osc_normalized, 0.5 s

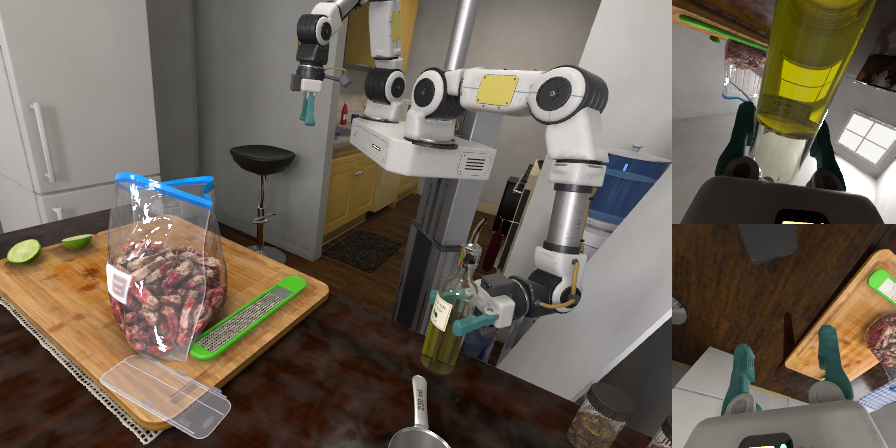R 336 47 327, 0 0 -100, 0 100 0, 72. L 168 546 112, 99 0 -17, 0 100 0, 60. Camera 483 935 432, -26 -88 -39, -97 23 12

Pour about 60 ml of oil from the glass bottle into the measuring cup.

[0.000, -0.001, 0.000, 0.000, 0.000, 0.000, -1.00, -0.002, 0.002, 0.217, 0.000, 0.000, 0.000, -0.41]
